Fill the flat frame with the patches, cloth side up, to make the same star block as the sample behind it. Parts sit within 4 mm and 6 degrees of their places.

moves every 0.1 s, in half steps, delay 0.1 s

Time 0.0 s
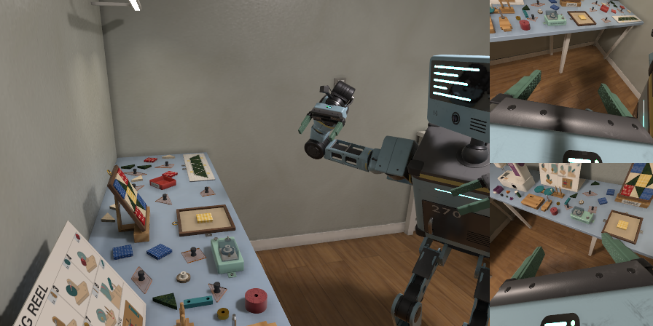C518 R561572544445561443425494566110e582601619 L644600465423554533537497593110e717625404

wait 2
B500498500
B500495500
B500492499
B501490499
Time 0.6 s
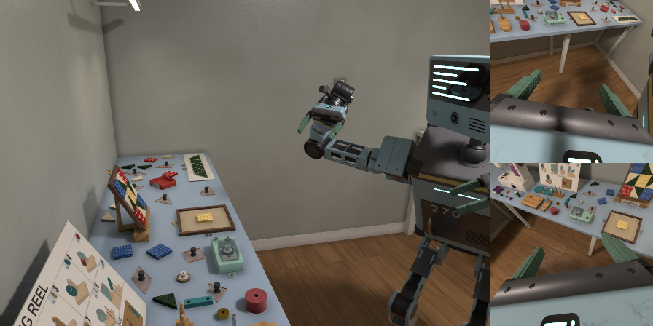C518 R559572545445561443425494566110e581601620 L642600466423554533537497593110e715625405

B501488499
B501486499
B501484499
B501482498
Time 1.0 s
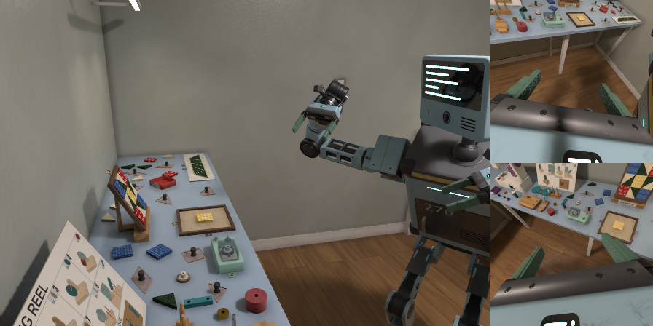C518 R555572549445561443425494566110e577601625 L637600470423554533537497593110e710625408

B501480498
B501478498
B501475498
B501473498
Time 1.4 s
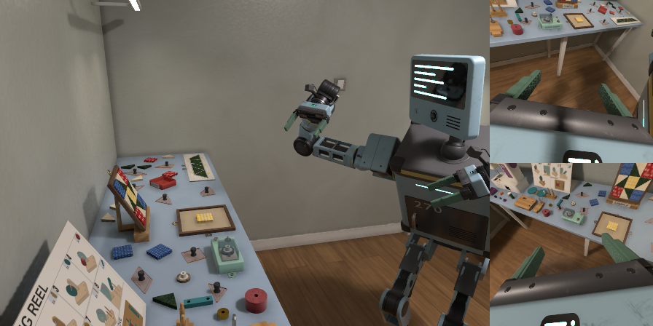C518 R547572556445561443426494566110e570601632 L629600477423554534538497592110e702625415

B502472498
B502471498
B502469497
B502467497
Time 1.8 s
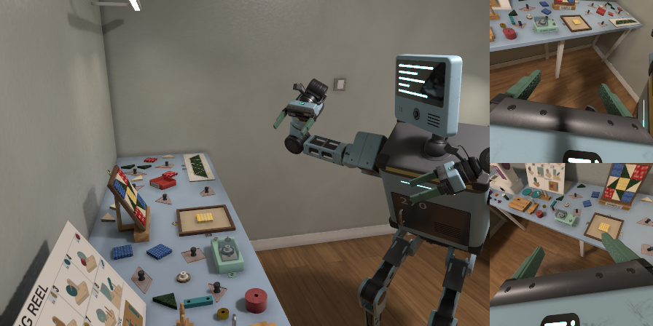C518 R537572565444561444426494567110e560601641 L619600485423554534539497592110e691625423

B502466497
B501465497
B501464497
B502463497
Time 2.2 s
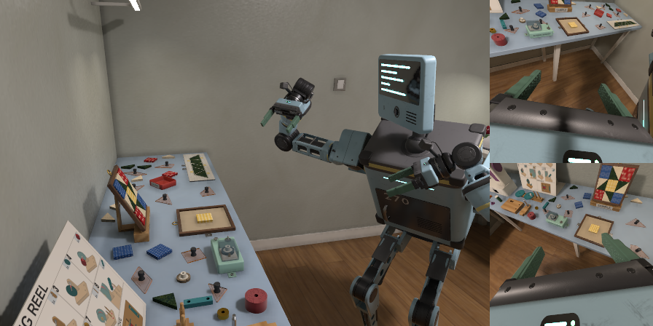C518 R526572577444561444427494568110e549601652 L606600496424554535539497592110e678625433

B503462497
B502461497
B502461497
B502461497
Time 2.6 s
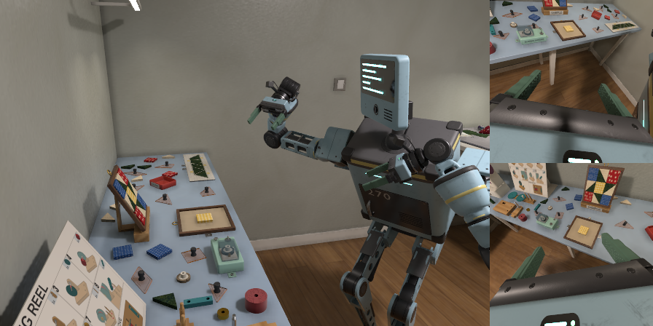C518 R513572589443561445427494568110e537601664 L593600508424554535540497591110e664625444

B502460496
B502460496
B502460497
B502460497
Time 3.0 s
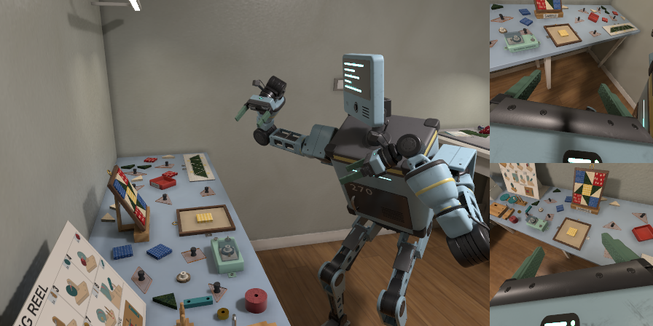C518 R500572603443561445428494569110e525601677 L579600520424555536541497591110e649625455

B502460497
B502461497
B502462497
B502462497
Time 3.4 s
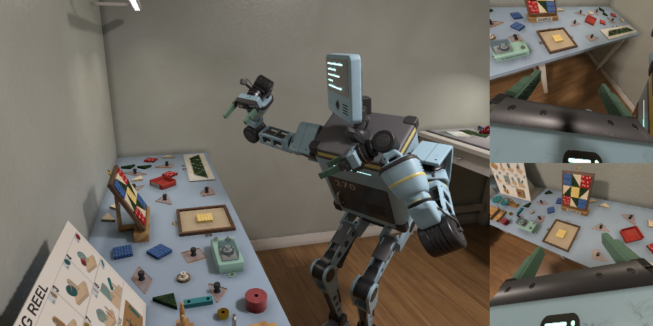C518 R487572616442561446429494570110e513601690 L565600532425554537542497591110e635625467

B502463497
B502464497
B502465497
B502466497
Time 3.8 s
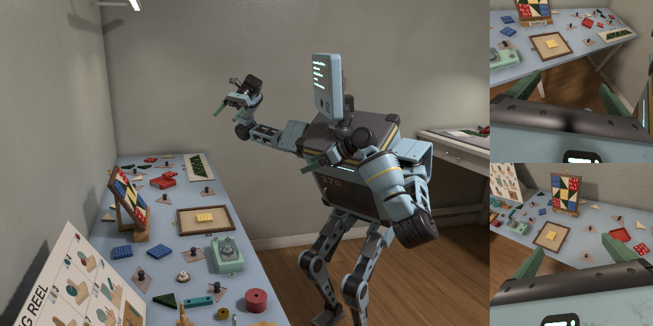C518 R475572628442561446429494570110e502601701 L553600544425554538543497590110e622625478

B502468497
B502469497
B501471497
B501472498
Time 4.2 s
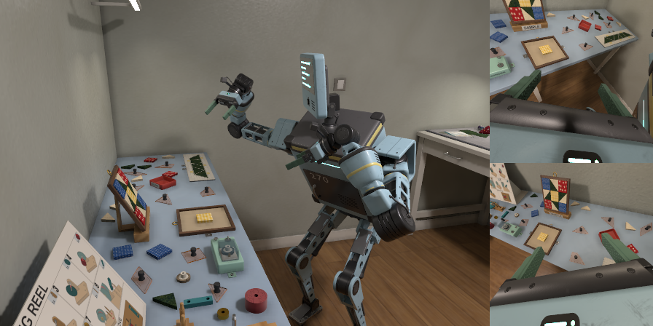C518 R465572638441561447430494571110e493601712 L542600554425555538544497590110e611625487

B501474498
B502476498
B502478498
B501480498
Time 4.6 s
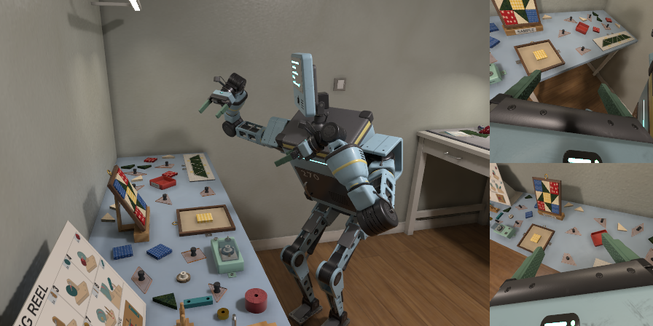C518 R457572647441561447430494571110e485601720 L534600561426555539544497590110e602625494

B501482499
B501484499
B501486499
B500489499
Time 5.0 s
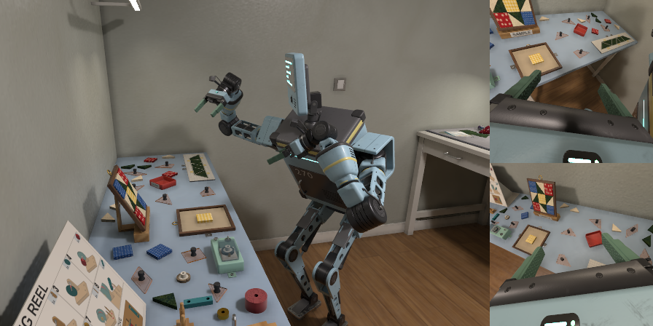C518 R452572652441561447431494572110e480601725 L528600567426555539545497589110e596625499

B500491499
B500493499
B500495500
hold
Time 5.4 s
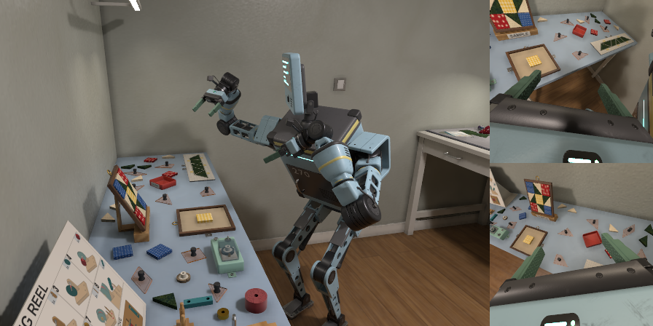C518 R450572655440561448431494572110e478601728 L526600569426555539545497589110e594625502

hold
hold
hold
hold
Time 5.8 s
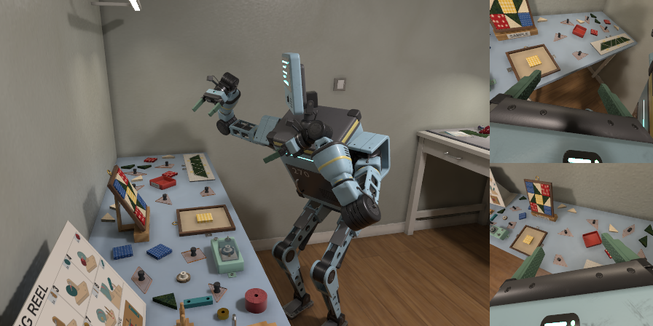C518 R450572655440561448431494572110e478601728 L526600569426554539545497589110e594625502

hold
R499500498
R495500499499500498500
R489502497496502498500
R484502496495502499500
R478502494494502497500
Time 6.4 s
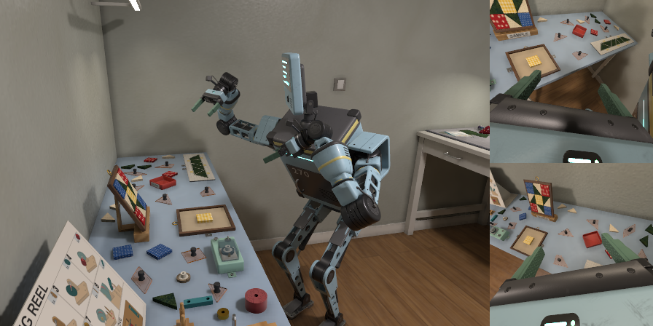C518 R449572654441561447431496573110e478602728 L526600569426554539545497589110e594625502

R472504495493502495500
R467506494492504493500
R460508495492506493500
R456510495490508494500e501508502 Le500500500
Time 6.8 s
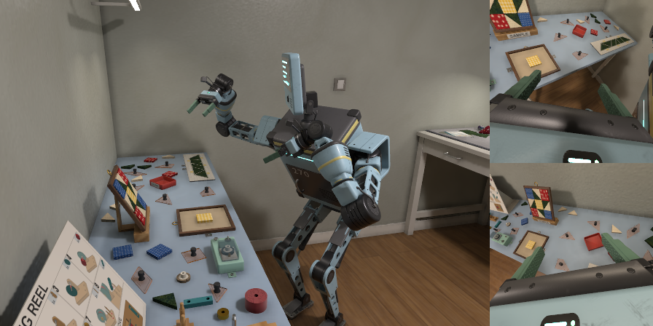C518 R442573653442560445433503574110e477604727 L526600569426555539545497589110e594625502

R450512496489508493500
R442518499488510491500
R437520503487512494500
R434526505487512494500e500520500
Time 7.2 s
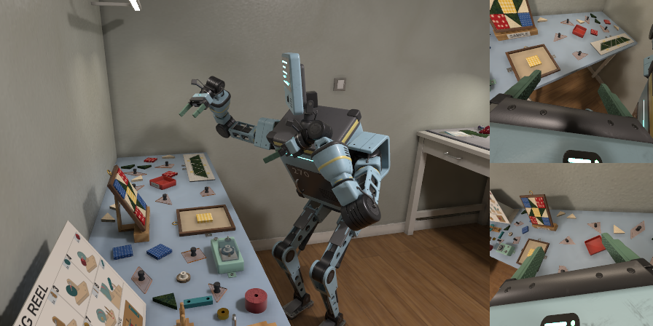C518 R430577652442559444439513578110e477607727 L526600569426554539545497589110e594625502

R433530511489514493500e506512506
R429536517489516493500
R426540524489518493500
R422548528492520493500e505518504
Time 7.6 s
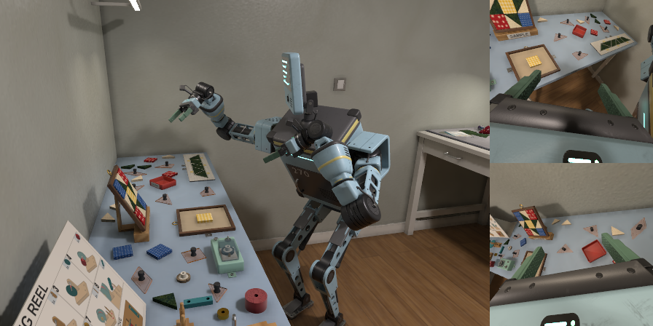C518 R415584655439557445449524582110e478611728 L526600569426554539545497589110e594625502

R424552536493522495500e510512510
R425556545494522497500e509514508
R427558553495524496500e513516511
R429562561498524497500e513512511
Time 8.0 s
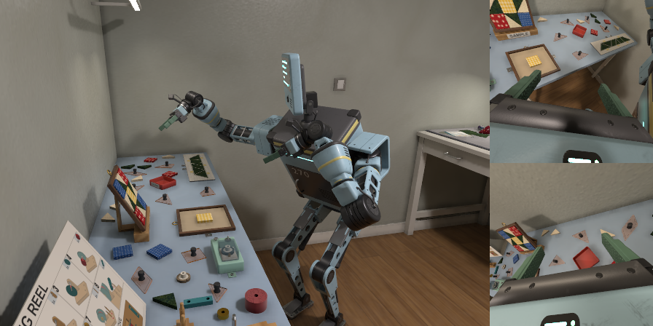C518 R398596664433558453464530588110e480614730 L526600569426555539545497589110e594625502

R433564568501524497500e513510511
R440566576502524499500e514508513
R445564582503524501500e518508515
R452564585505524501500e517508513
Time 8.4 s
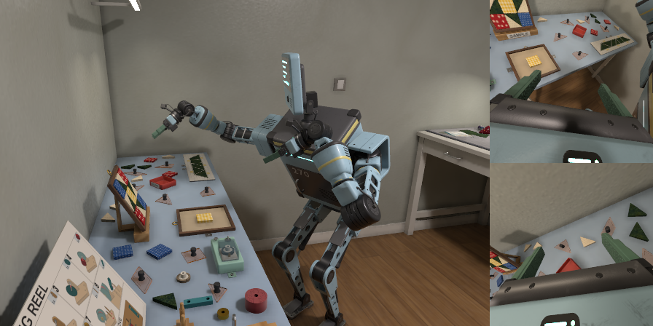C518 R384610679427559466481530593110e483615732 L526600569426554539545497589110e594625502

R458560588508524502500e517504513
R465554591511522503500e517502513
R471550595511522503500e514498513
R477546593511520503500e517498513
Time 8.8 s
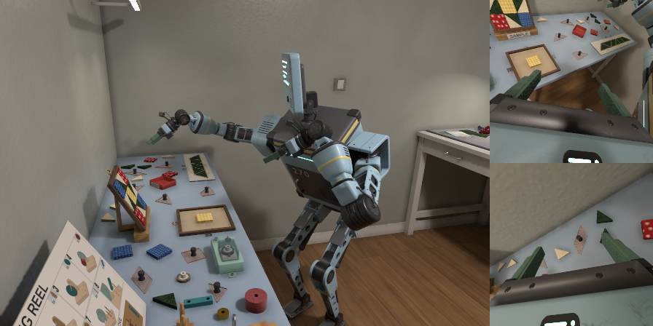C518 R375623699422560483497523597110e487616735 L526600569426554539545497589110e594625502

R483540591513518502500e517492513
R488534588514516504500e517490513
R492528583514514504500e513492511
R495522576513514502500e512492509
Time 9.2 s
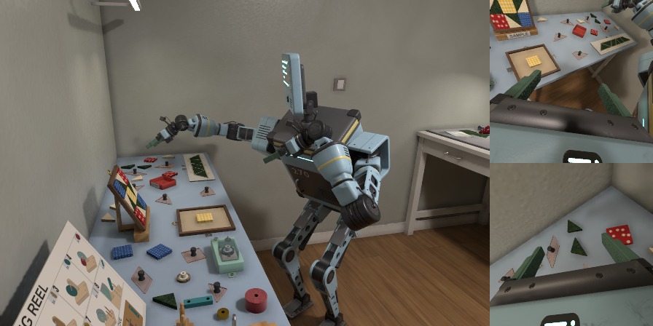C518 R372631719419559499509514599110e490614738 L526600569426554539545497589110e594625502

R497518571513512502500e511494507
R499514563511510503500e511496507
R501510555511508503500e508494507
R501508546510506501500e507492505
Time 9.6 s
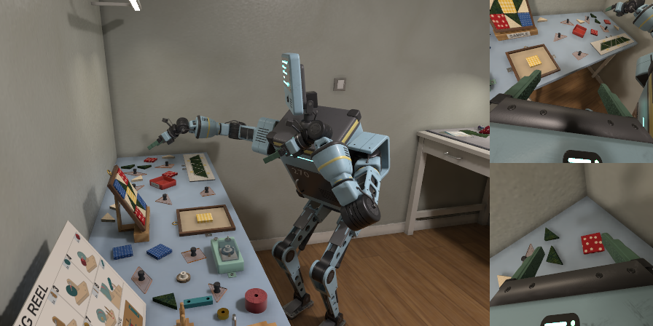C518 R371635734418557511517506598110e492613740 L526600569426554539545497589110e594625502

R501504538508506502500e505494504
R501502530505504501500e506496503
R502502520503502501500
R501502511503502501500
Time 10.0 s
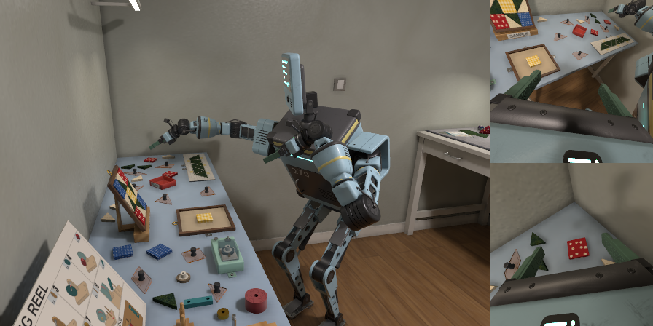C518 R371635741418555516520501598110e493612740 L526600569426554539545497589110e594625502

R500502504
hold
hold
R496514500500500500486
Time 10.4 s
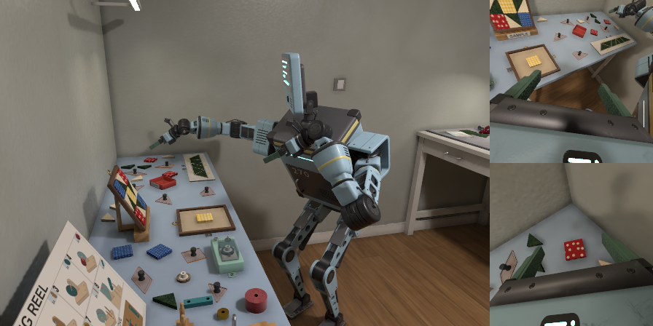C518 R372636742418554518521500598110e493612740 L526600569426554539545497589110e594625502

R488530500500500500461
R484546500
R480556497
R481554499
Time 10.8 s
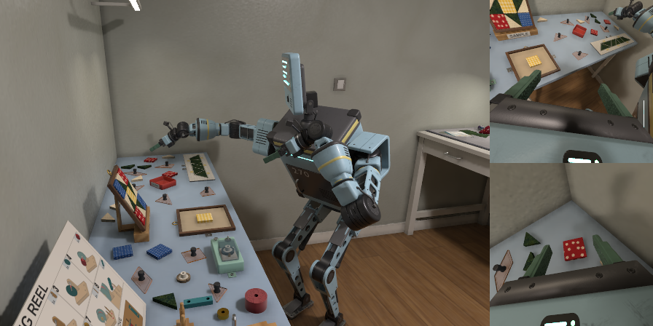C518 R369643742418554518521500598071e490612738 L526600569426554539545497589110e594625502

R482544501
R487528501
R490516499
hold
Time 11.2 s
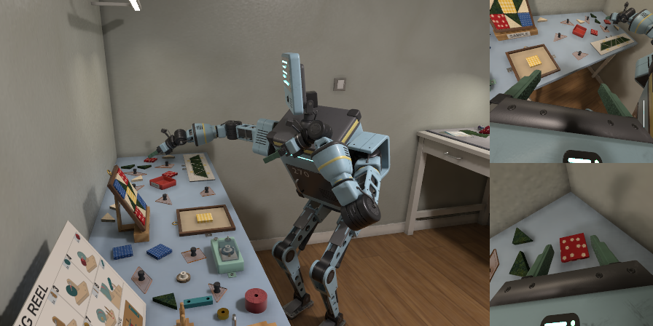C518 R365651742418554518521500598071e487611736 L526600569426555539545497589110e594625502

hold
hold
R493504504
R487508505
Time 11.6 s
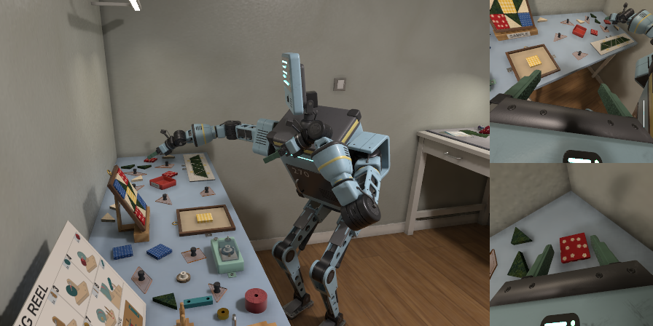C518 R364652743418554518521500598071e486611735 L526600569426554539545497589110e594625502

R486510503
R490510503
R495512503
R497514502
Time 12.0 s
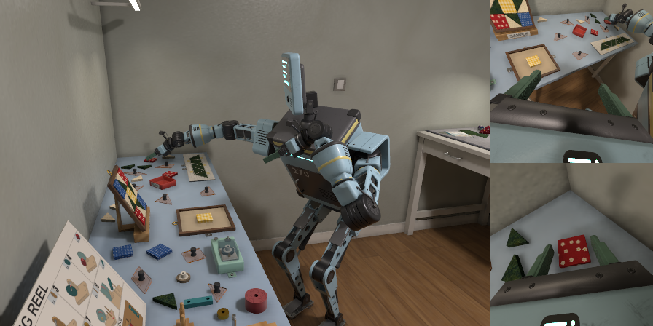C518 R362655743418554518521500598071e483611733 L526600569426554539545497589110e594625502

R498512501
R500508500
hold
R500500500497500499500
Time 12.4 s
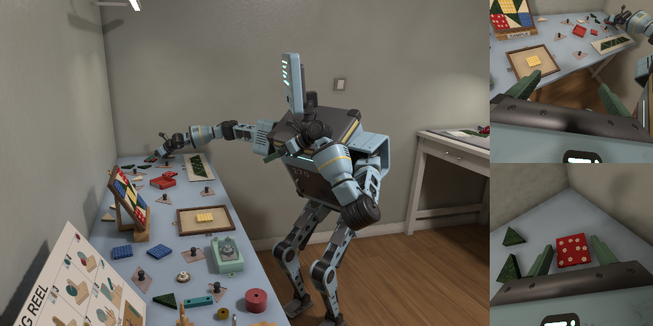C518 R362656743418554518521500598071e483611732 L526600569426554539545497589110e594625502

R500500500497500499480
R500500500500500500500
hold
hold
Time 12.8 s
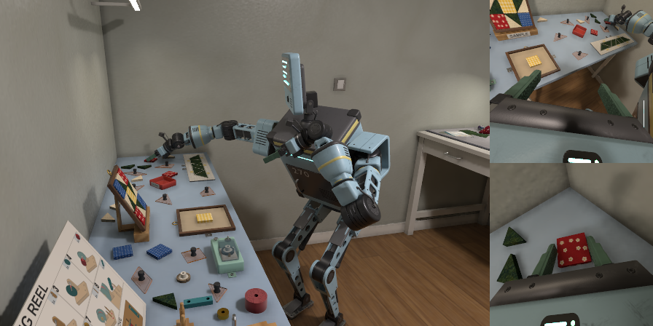C518 R362656743418555517521500598056e483611732 L526600569426554539545497589110e594625502

R500500500
hold
R500500500500500500493
R500500500500500500504
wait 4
R502488499
R502474496500498500500
R506460483500490500500
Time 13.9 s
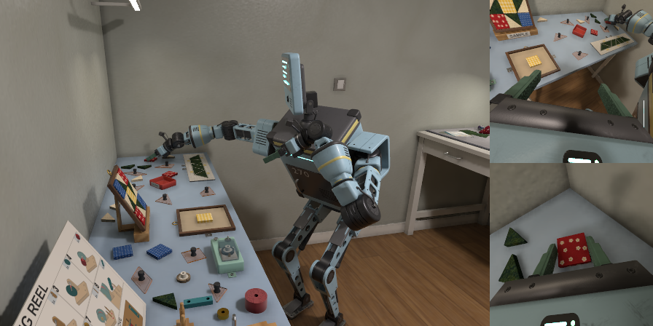C518 R362654743418555517520500598056e483611733 L526600569426555539545497589110e594625502

R514454464500482500500
R527460439501476502500e536504528
R539470415501472502500e540500530
R544484404500468500500e537504525
